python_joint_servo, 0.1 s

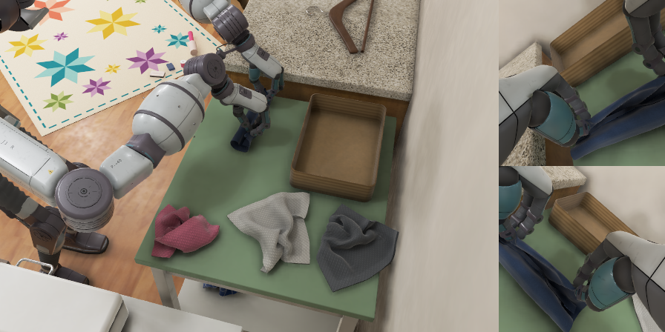R joints 99 19 -77 98 -142 82 -116, 767 129 73, 0 0 -100, 98 20 0, 0, tips 21 54 151, 31 69 154, 6 67 152. L joints 98 61 -77 107 50 -62 51, 774 297 59, -1 1 -100, -100 4 1, 0, tips 23 -51 151, 31 -69 154, 7 -64 152. Torso joints 401. Camera 1004 -855 1079, -16 63 -76, 97 23 -1
right.servo_j([1.725, 0.326, -1.342, 1.710, -2.483, 1.424, -2.019])
right.gripper.move(0.000)
right.move_thumb(0.021, 0.054, 0.151)
right.move_index(0.031, 0.069, 0.154)
right.move_middle(0.006, 0.067, 0.152)
left.servo_j([1.709, 1.059, -1.339, 1.870, 0.880, -1.088, 0.887])
left.gripper.move(0.000)
left.move_thumb(0.023, -0.051, 0.151)
left.move_index(0.031, -0.069, 0.154)
left.move_middle(0.007, -0.064, 0.152)
torso.move(0.401)

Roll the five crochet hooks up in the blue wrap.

right.servo_j([1.725, 0.327, -1.343, 1.715, -2.485, 1.427, -2.015])
right.move_thumb(0.024, 0.075, 0.141)
right.move_index(0.029, 0.052, 0.147)
right.move_middle(0.007, 0.062, 0.150)
left.servo_j([1.709, 1.061, -1.339, 1.873, 0.880, -1.088, 0.888])
left.move_thumb(0.025, -0.074, 0.142)
left.move_index(0.029, -0.050, 0.146)
left.move_middle(0.007, -0.059, 0.149)
